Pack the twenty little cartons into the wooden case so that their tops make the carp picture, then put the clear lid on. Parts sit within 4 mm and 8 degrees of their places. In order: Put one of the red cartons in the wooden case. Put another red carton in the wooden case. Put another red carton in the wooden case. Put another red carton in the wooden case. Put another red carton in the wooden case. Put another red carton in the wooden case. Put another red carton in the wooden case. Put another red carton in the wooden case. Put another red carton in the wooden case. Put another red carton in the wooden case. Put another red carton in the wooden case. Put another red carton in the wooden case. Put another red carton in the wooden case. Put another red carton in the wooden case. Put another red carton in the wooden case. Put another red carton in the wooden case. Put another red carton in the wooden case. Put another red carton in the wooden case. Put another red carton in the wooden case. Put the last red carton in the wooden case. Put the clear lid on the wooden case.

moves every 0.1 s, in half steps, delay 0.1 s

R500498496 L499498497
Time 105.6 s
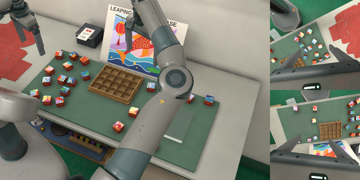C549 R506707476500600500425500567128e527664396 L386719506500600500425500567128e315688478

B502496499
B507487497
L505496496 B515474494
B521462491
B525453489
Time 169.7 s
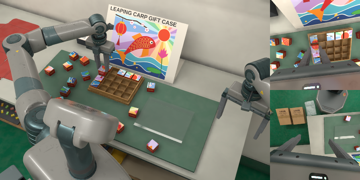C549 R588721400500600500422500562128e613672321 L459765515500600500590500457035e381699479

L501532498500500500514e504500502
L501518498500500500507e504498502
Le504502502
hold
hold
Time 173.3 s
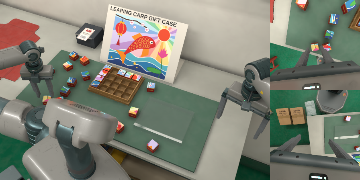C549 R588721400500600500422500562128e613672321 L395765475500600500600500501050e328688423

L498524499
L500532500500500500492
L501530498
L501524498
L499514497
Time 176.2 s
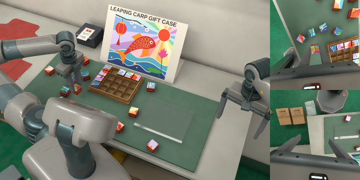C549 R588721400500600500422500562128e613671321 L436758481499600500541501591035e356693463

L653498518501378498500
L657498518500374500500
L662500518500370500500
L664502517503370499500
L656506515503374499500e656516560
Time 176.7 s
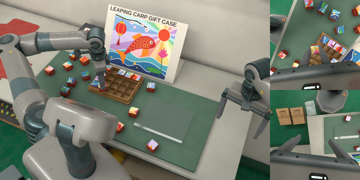C549 R588721400500600500422500562128e613671321 L467759485499600499459500591035e386698481

L635510513503390499500
L609512511501412498500
L573510506501440498500
L546508503501462498500
hold
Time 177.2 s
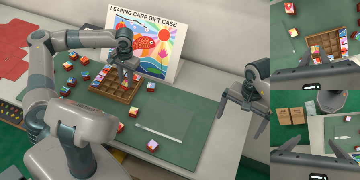C549 R588721400500600500422500562128e613671321 L490761488499600500413500548035e406700487

hold
hold
hold
hold
L499506497
L499516497
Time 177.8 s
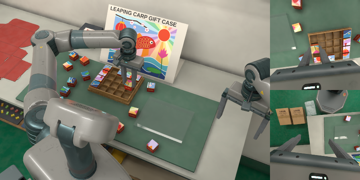C549 R588721400500600500422500562128e613671321 L492762488500600500410500543035e407700488

L499532497
L499542497
L499540497
L499534497500500500514
L499520497500500500507
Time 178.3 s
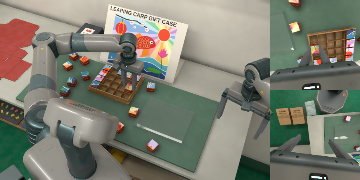C549 R588721400500600500422500562128e613671321 L492769488500600500410500543048e407703487

hold
hold
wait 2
L501488498
L498478499501500498503
L489462499
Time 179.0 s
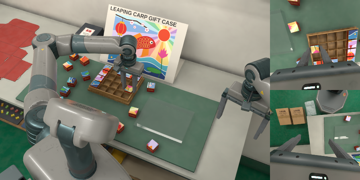C549 R588721400500600500422500562128e613671321 L492770488500600500410500543042e407704487

L472450497500498500504
L445450497
L416456497
L379472498500498500500
L348484498500496500500
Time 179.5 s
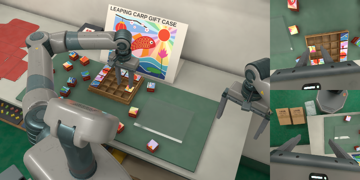C549 R588721400500600500422500562128e613671321 L483762488500600500410500543048e395700485

L328492497
L317496498500496500505
L315498497
L315500497499496502497
L319504497
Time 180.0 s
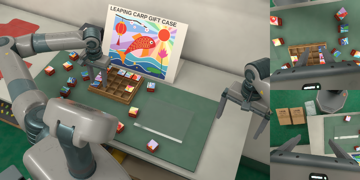C549 R588721400500600500422500562128e613671321 L449761488501600500409501541053e362695468

L328510497499496502500e377474385
L351516497e402478398
L378518496e425486414
L418516498502498501500
L447514498
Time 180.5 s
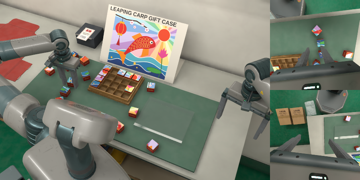C549 R588721400500600500422500562128e613672321 L418763488501600500408501539050e342691448

hold
hold
hold
hold
L499498497
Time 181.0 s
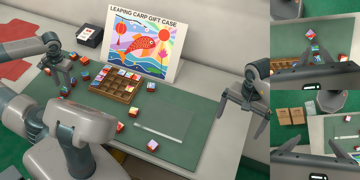C549 R588721400500600500422500562128e613672321 L414765488500600500408500538050e340690445

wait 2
L500504496
L500512496
L500524496
L502530496500500500492
L501530498
L499524497
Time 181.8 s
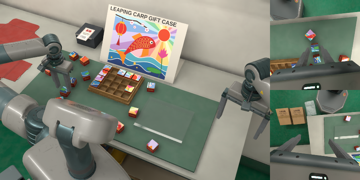C549 R588721400500600500422500562128e613672321 L414769488500600500408500538042e341690446

L499514497
L499506497
hold
L499498497500500500490
hold
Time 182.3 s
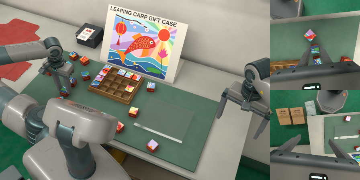C549 R588721400500600500422500562128e613672321 L414772488500600500408500538042e341690446

hold
L501498498
hold
L501498498500500500495
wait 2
L502488496
L509478496
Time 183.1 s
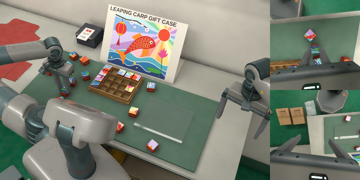C549 R588721400500600500422500562128e613672321 L414772488500600500408500538035e341690446

L525462495
L545450492
L574442487
L603442483500502500500
L629452481500504500500
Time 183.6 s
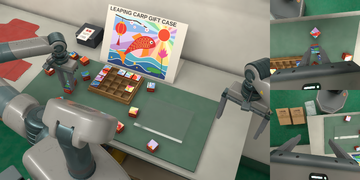C549 R588721400500600500422500562128e613672321 L424763487500600500408500538035e346691453

L646466479
L656480477500504500500
L660490477500504500500e638524607
L660494477e649522599
L660498477500504500500e652516590
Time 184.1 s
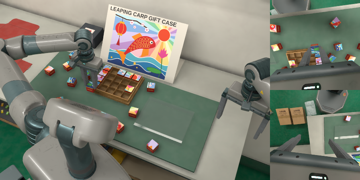C549 R588721400500600500422500562128e613671321 L454759483499600500409500541035e370696473

L656502477501504498500
L647504477
L627508480
L603510483501502498500
L572510488
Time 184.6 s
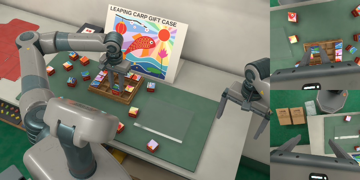C549 R588721400500600500422500562128e613671321 L481760480499600500409500542035e397699485

L545506492
L523502494
hold
hold
hold
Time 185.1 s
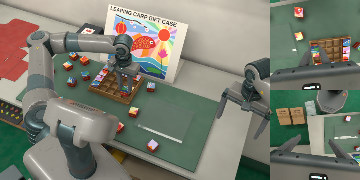C549 R588721400500600500422500562128e613671321 L487762479500600500410500543035e403700487

hold
L499506497
L500516496
L498532495
L499542497
L499542497
